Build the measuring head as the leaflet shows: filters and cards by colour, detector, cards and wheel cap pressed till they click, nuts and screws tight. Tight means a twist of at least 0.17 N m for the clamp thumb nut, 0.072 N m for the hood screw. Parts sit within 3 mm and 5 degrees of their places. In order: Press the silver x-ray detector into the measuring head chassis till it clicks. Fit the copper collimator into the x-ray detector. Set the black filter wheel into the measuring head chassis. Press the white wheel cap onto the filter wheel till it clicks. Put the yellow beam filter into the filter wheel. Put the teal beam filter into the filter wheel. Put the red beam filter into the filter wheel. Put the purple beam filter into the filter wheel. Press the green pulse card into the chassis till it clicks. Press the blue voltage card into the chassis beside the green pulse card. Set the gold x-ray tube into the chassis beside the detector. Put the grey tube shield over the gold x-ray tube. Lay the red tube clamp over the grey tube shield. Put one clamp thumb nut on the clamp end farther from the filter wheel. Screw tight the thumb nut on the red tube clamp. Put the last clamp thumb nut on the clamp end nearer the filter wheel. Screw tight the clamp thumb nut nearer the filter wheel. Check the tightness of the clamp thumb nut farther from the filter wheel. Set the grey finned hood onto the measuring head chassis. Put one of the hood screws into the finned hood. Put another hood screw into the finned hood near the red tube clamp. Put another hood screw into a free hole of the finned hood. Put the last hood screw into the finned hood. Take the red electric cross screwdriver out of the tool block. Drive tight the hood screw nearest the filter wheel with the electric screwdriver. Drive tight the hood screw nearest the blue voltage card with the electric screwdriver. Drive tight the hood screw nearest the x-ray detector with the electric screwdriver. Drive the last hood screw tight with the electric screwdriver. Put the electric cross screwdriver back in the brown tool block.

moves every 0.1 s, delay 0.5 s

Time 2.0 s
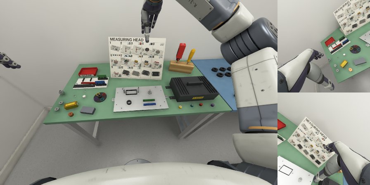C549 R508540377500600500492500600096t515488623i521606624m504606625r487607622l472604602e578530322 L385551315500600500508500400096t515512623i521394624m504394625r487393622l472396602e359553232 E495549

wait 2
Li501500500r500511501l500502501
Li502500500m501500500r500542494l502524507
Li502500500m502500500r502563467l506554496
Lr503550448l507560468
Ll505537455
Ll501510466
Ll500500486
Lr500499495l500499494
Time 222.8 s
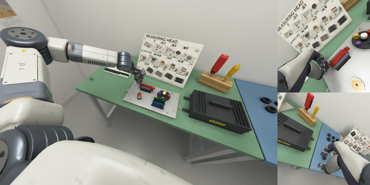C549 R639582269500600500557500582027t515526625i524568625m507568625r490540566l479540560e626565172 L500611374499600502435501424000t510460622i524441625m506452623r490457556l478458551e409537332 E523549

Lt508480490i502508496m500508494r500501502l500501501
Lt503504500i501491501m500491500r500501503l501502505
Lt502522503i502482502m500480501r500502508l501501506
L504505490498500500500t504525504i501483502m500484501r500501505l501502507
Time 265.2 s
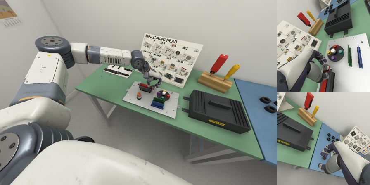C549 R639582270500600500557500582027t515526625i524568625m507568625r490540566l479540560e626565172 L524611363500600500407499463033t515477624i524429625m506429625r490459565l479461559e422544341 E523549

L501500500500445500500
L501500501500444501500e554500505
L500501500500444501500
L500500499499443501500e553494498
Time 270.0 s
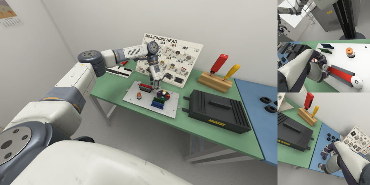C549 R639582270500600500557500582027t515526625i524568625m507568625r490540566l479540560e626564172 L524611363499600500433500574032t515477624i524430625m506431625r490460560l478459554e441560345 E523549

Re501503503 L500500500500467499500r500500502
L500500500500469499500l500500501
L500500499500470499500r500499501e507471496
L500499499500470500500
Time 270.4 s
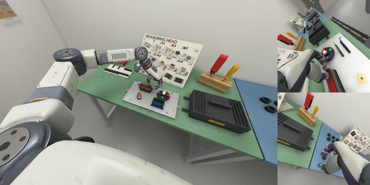C549 R639582270500600500557500582027t515526625i524568625m507568625r490540566l479540560e626564172 L524611363499600500400499508032t515477624i524430625m506430625r490460564l479461558e425549342 E523549

L500499499500469500500
L501500500500468500500
L501500501501462499500e519498504
L501500501500455500500
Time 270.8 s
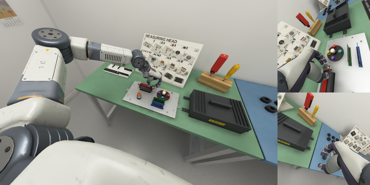C549 R639582270500600500557500582027t515526625i524568625m507568625r490540566l479540560e626564172 L524611363500600500406500467032t515477624i524430625m506430625r490460565l479461559e425534340 E523549

L501499501500449500500e540496506
L501500500500446500500
L501500500500444500500e552500503
L500501500500444501500
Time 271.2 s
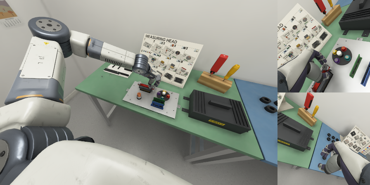C549 R639582270500600500557500582027t515526625i524568625m507568625r490540566l479540560e626565172 L524611363500600500437500422032t515477624i524430625m506430625r490460566l479461560e431532341 E523549

L500500500500444501500e548507499
L500501499499444501500
L500500499499444501500t500489500i500511500m500511500
L500501499499443500500t500496500i500501500m500502500e533517497
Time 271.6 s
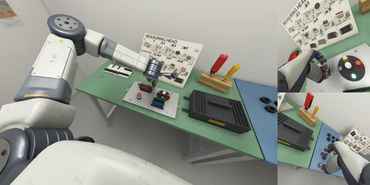C549 R639582270500600500557500582027t515526625i524568625m507568625r490540566l479540560e626565172 L524611363501600500500500400032t515477624i524430625m506430625r490460566l479461560e449531343 E523549

L500501499499456500500t500497500i500503500m500503500
L500501499499478501500t501497499i500502499m500501499
Lt501491498i499507499m500506499r500500499l500500499
Lt502485496i499508498m499508497r500500497l501500497
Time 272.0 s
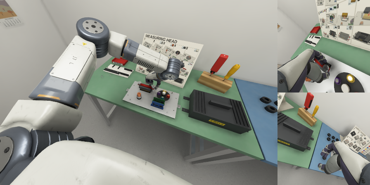C549 R639582270500600500557500582027t515526625i524568625m507568625r490540566l479540560e626565173 L524610363500600501573500432031t515477624i524430625m506430625r490460566l479461560e467536342 E523549

Lt501484495i499507498m499508497
L500500500500513499500t501484495i499507498r500500497l501499497
L500500500500534499500r500500497l501500497
L499500500500550500500m500508497l500500498e475483502
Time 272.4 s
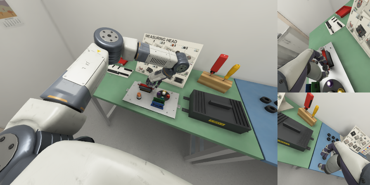C549 R639582270500600500557500582027t515526625i524568625m507568625r490540566l479540560e626565172 L524611363499600500597501476020t515471624i524436625m507436625r490460566l479461560e473540342 E523549

L499499500500555500500r500500497l500500498
L500500500500556500500e462485502
L500500501500556500500t500485495r500499497l500499498
L500499500500556500500e452493500
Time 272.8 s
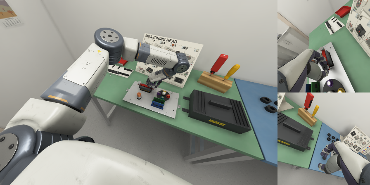C549 R639582270499600500557500582027t515526625i524568625m507568625r490540566l479540560e625565172 L524611363500600500593500463016t515469624i523438625m506437625r490460562l479460556e469538342 E523549

L499500500500555500500
L500500500500554499500t499485495r499499499l500499499e450500495
L499500500500554499500
L499500500500550499500e466497492
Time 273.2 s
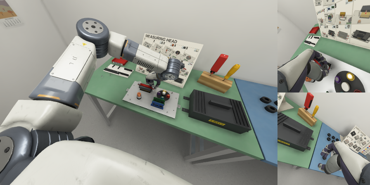C549 R639582270500600500557500582027t515526625i524568625m507568625r490540566l479540560e626565172 L524611363500600500537500407016t516469624i523439625m506438625r490460559l479460554e454532343 E523549

L499500501500540500500r500499499l500499499
L500500500499533500500
L500500501499530500500
L500500501499529499500t499487496r500499499
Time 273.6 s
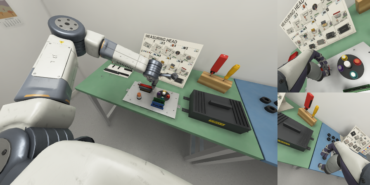C549 R639582270500600500557500582027t515526625i524568625m507568625r490540566l479540560e626565172 L524611363499600500448500415016t516469624i523438625m506437625r490458557l478459552e434531341 E523549

L500500501500528499500m500507497e489527504
L500500501500528500500e489541506
L500500501500529500500t499488497i499504499m500506498e493542505
L500500501500535500500i499505499e501544505
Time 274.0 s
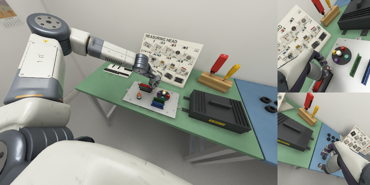C549 R639582270500600500557500582027t515526625i524568625m507568625r490540566l479540560e626565172 L524611363499600500411499454016t515469624i523439625m506437625r490458556l478458551e428530339 E523549

Re500500500 L500500501500541500500t499486496m500507498e512548506
L500500501500546500500t499485495i499507498m500508497
L500501501500551500500
L501501501500555500500
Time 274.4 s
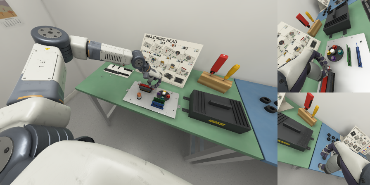C549 R639582270500600500557500582027t515526625i524568625m507568625r490540566l479540560e626565172 L524611362500600500400500494016t515470624i523439625m506437625r490457555l478458551e424544341 E523549

L501500501500557501500
L501501501500557501500t499491497i499504498m500505498e560494503
L501501500501557501500t500499500i500501500m500501500
L501500500501539501500t500502500i500498500m500498500
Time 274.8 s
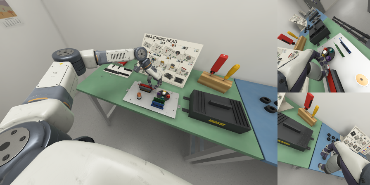C549 R639582270500600500557500582027t515526625i524568625m507568625r490540566l479540560e626565172 L524611363500600500418500557016t515469624i523439625m506437625r490457555l478458551e433559344 E523549

L501500500500497502500t500503500i500496500m500496500e499498499
L500500500501461502500t499505500i500492500m500493500r500501501l500501501e464498502
L498500501501446501500t499505500i500492500r500501502l501502504
L498500500500444500500t499503500i500495500r500501505l500501503
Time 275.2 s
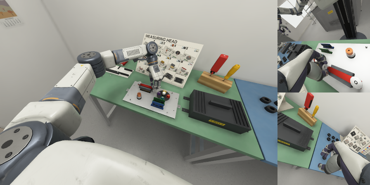C549 R639582270500600500557500582027t515526625i524568625m507568625r490540566l479540560e626565172 L524611363502600499476501597017t515469624i523438625m506437625r490457555l478458551e457559346 E523549

L499500500500444500500i500499500r500501504l501502505e446494494
L501499500500445500500r500501506l500500503
Re500500500 L501499500500449500500r500501505l500500503e462479491
L500500499501453499500r500501504l500500502e475461492
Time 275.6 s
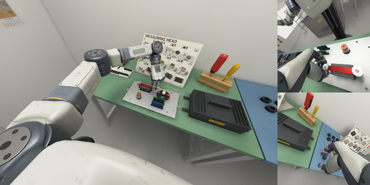C549 R639582270499600500557500582027t515526625i524568625m507568625r490540566l479540560e626565172 L524611363500600500462500592027t515475624i523432625m506432625r490458556l478458551e447559346 E523549

L500500499501460499500r500500502e488453493
L500499499500465499500
L500500500500469500500r500500501l501500501
L500500500500470500500e508469496
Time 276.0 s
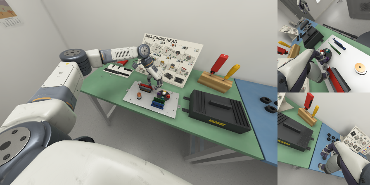C549 R639582270500600500557500582027t515526625i524568625m507568625r490540566l479540560e626565172 L524611363499600500404499528032t515477624i523430625m506430625r490459564l478460557e427554343 E523549

L500500500500470500500
L500499499500469500500l500501501
L500500500500469500500
L501499501501464500500e517498504
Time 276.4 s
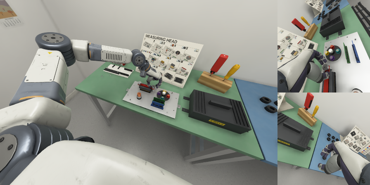C549 R639582270500600500557500582027t515526625i524568625m507568625r490540566l479540560e626565173 L524611363500600500403500474032t515477624i523430625m506430625r490460566l478460558e424538340 E523549

L501500501500456500500
L501500500500450500500e538496506
L501500500500446500500
L501500500501445501500e552498503
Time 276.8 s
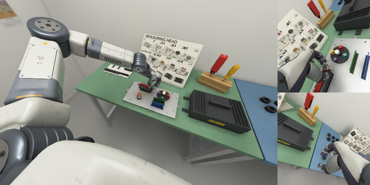C549 R639582270500600500557500582027t515526625i524568625m507568625r490540566l479540560e626565172 L524611363500600500424500435032t515477624i523430625m506430625r490460566l479461560e428532340 E523549

L500501500500444501500
L500500500500444501500e550506499
L500501499499443500500
L500501499499443500500t500491500i500509500m500509500
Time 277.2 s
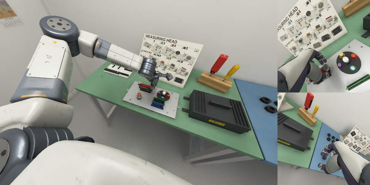C549 R639582270500600500557500582027t515526625i524568625m507568625r490540566l479540560e626565172 L524611363500600500475500403032t515477624i523430625m506430625r490460566l479461560e443531342 E523549

L500501499499444501500t500497500i500501500m500501500e534517497
L500500499499453501500i500502500m500502500
L500500499499474500500i500505500m500505500
Li500505500m500505500
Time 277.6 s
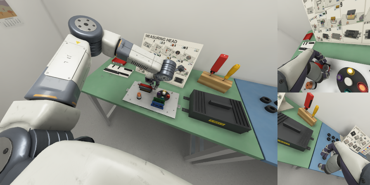C549 R639582270500600500557500582027t515526625i524568625m507568625r490540566l479540560e626565172 L524611363501600501563500422032t515477624i523430625m506430625r490460566l479461560e462534343 E523549

Li500505500m500505500
Lt501496499i500501499m500501499
L501501500500509500500t501489498i499504499m500504498r500500497l500499498
L501501500500530500500t501485497i499506498m500506497l501500497
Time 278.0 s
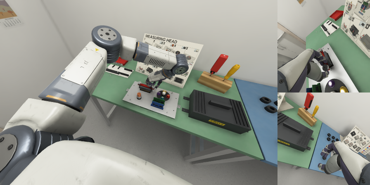C549 R639582270500600500557500582027t515526625i524568625m507568625r490540566l479540560e625565172 L524611363500600500596500474025t515473624i524433625m506433625r490460566l479461560e472540342 E523549

L500500500500548500500t501488497i499507498r500500497l501499497e477484502
L500500500500555500500t501487496i499510497m500508497r500500497l501499497
L500500501500556500500t501486496r500500497e465483501
L500500501500556500500r500500497l500500498
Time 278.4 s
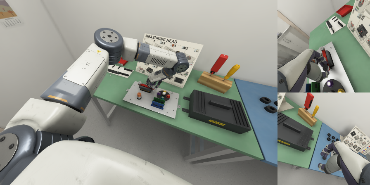C549 R639582270500600500557500582027t515526625i524568625m507568625r490540566l479540560e626565172 L524611363500600500597500475019t515472624i524438625m506438625r490460566l479461560e472540342 E523549

L500499500500556500500r500500497l500500498
L500500500500555500500l500500498e451496498
L500500500500555500500r500499497l500499498
L500500499500554500500e454501494
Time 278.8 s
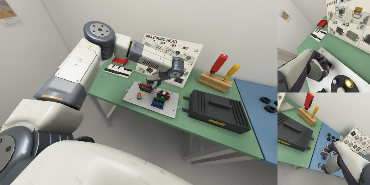C549 R639582270500600500557500582027t515526625i524568625m507568625r490540566l479540560e626565172 L524611363500600500550500413016t515470624i524439625m506439625r490460561l479460555e460533343 E523549

L500500499500550499500e464499493
L500500499500542499500r499499499l500499499e477493493
L499500499499534500500
L499500499499530500500
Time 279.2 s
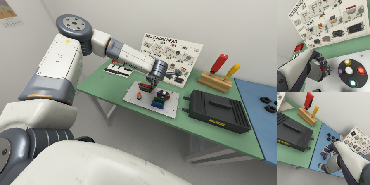C549 R639582270500600500557500582027t515526625i524568625m507568625r490540566l479540560e626565172 L524611363499600500479500402016t515470624i524439625m506440625r491460559l479460553e440531342 E523549

L500500500499528500500t500486496r500498499e491511501
L500500500499528500500e489526504
L500500500499528500500e488537505
L500500500500529500500e492541505
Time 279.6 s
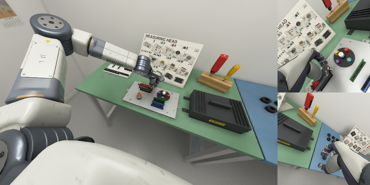C549 R639582270500600500557500582027t515526625i524568625m507568625r490540566l479540560e626565172 L524611363499600501421500438016t515470624i524438625m506439625r490459557l478458552e429529339 E523549

L500500500500533500500e498545505
Re500500500 L500500500500539500500e510549506
L499500500500545500500
L499500501500550500500
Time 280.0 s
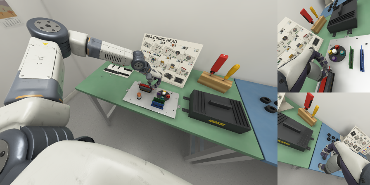C549 R639582270500600500557500582027t515526625i524568625m507568625r490540566l479540560e626565172 L524611363499600500403500476016t515470624i524438625m506439625r490457556l478458551e425539340 E523549

L500500501500554500500
L500500500500556500500
L500501500500556501500t501490497i499506498m500505498e559498504
L500501501500556501500t500497499i500502499m500502499e557491499
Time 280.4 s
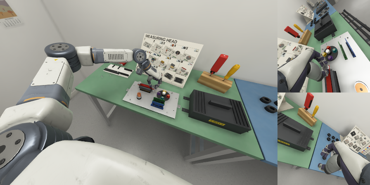C549 R639582270500600500557500582027t515526625i524568625m507568625r490540566l479540560e626565172 L524611363500600500404499528016t515470624i524438625m506439625r490457556l478458551e429557343 E523549

L500500501501546501500t500501500i500498500m500499500
L500500500501506501500t500503500i500496500m500496500
L499500501501466501500t500505500i500494500m500493500e467500502
L497500501500447501500t500506500i500493500m500492500r500501502l500500503
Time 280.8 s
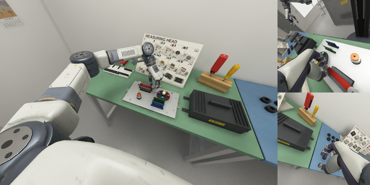C549 R639582270500600500557500582027t515526625i524568625m507568625r490540566l479540560e626565172 L524611362501600500462501593016t515470624i524438625m506439625r490457556l478458551e450560346 E523549

L498499501500443500500t500503500i499495500r500502506l501502505e443500498
L500500500500443500500i499498500r500501504l501503504
L501499500501444500500r500501506l500502504e449489492
L501499499501450499500r500501505l500501504e459482492
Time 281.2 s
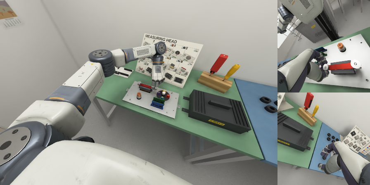C549 R639582270499600500557500582027t515526625i524568625m507568625r490540566l479540560e625565172 L524611363501600500476500597024t515474624i524434625m506435625r490457556l478458551e454559346 E523549

L500498499501455498500l500500502e470477492
L500499500500459499500l501500502
L500500500500462499500r500500501
L501500499501464499500
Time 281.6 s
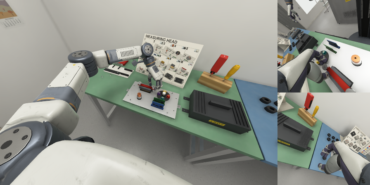C549 R639582270500600500557500582027t515526625i524568625m507568625r490540566l479540560e626565172 L524612363499600500418499557032t515477624i524429625m506430625r490459561l479461556e432558344 E523549

L500500499500465499500e497488498
L500500499500463500500e503499501
L500500500500460500500
L502499501500457499500
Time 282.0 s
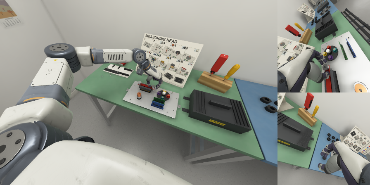C549 R639582270500600500557500582027t515526625i524568625m507568625r490540566l479540560e626565173 L524611363499600500400499495032t515477624i524429625m506430625r490460565l479461559e423548341 E523549

L501499501500452500500e528499508
L501500500500447500500
L501500500501445500500e547500509
L501500500500444501500
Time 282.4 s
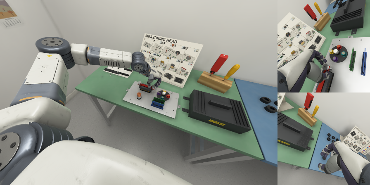C549 R639582270500600500557500582027t515526625i524568625m507568625r490540566l479540560e626565173 L524611363499600500417499444032t515477624i524430625m506430625r490460566l479461560e424546341 E523549

L501500500500444501500e553504504
L500501500499444501500e553499500
L499501499499444502500e552484495
L499500499499444502500e552472490
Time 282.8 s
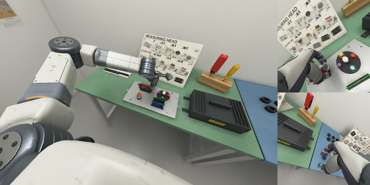C549 R639582270500600500557500582027t515526625i524568625m507568625r490540566l479540560e626565173 L524611363501600499475500403032t515477624i524430625m506430625r490460566l479461560e438547345 E523549

L500499499499443501500e545478489
L501499499499452500500e532493492
L500499500499473501500
L499500500
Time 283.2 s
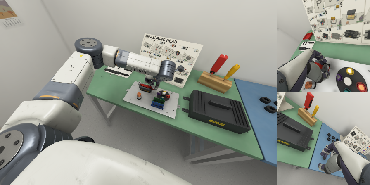C549 R639582270500600500557500582027t515526625i524568625m507568625r490540566l479540560e626565172 L524611363501600500554499416032t515477624i524430625m506430625r490460566l479461560e459545345 E523549

hold
hold
L500500498t500503500i500498500m500497500
L500500496
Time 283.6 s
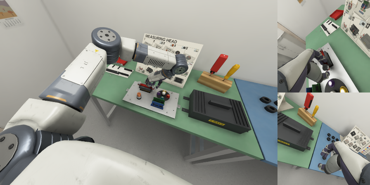C549 R639582270500600500557500582027t515526625i524568625m507568625r490540566l479540560e626565173 L524611363500600500597500474032t515477624i524430625m506430625r490460566l479461560e472540342 E523549

Li500498500
hold
hold
Lt500495500i500505500m500504500
